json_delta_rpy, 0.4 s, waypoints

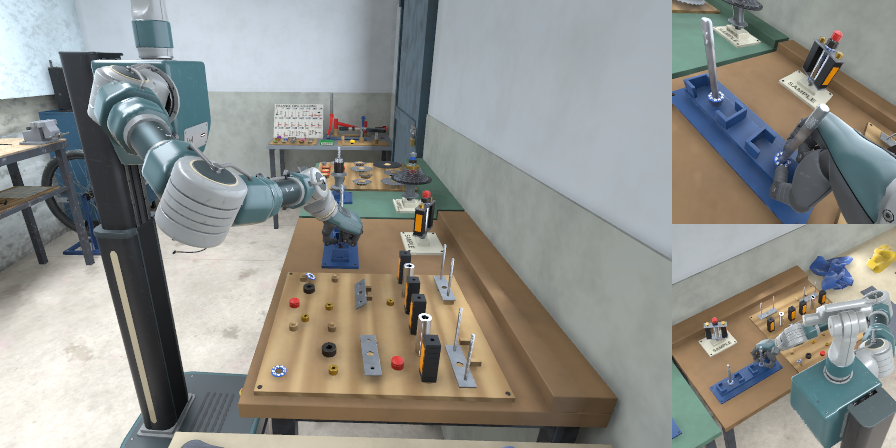R 454 6 22, -11 28 -95, 92 38 0, 10, tips 17 29 106, 18 63 108, 6 45 65, -10 42 58, -22 41 53. Base. Camera 498 -869 440, -6 92 -38, 100 7 1

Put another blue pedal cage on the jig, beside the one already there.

{"arm": {"position": {"x": 0.4, "y": 0.4, "z": -1.3}, "rotation": {"roll": 0.1, "pitch": 0.0, "yaw": -0.5}, "grip": 0.15, "thumb": {"thumb_x": -0.2, "thumb_y": -3.3, "thumb_z": 0.9}, "index": {"index_x": 0.0, "index_y": 3.3, "index_z": 0.1}, "middle": {"middle_x": 0.0, "middle_y": 0.0, "middle_z": -0.6}, "ring": {"ring_x": -0.2, "ring_y": 0.2, "ring_z": -0.6}, "little": {"little_x": 0.6, "little_y": -0.1, "little_z": 0.0}}, "base": {"forward": -0.1, "left": -0.1, "turn_left": 0.0}}
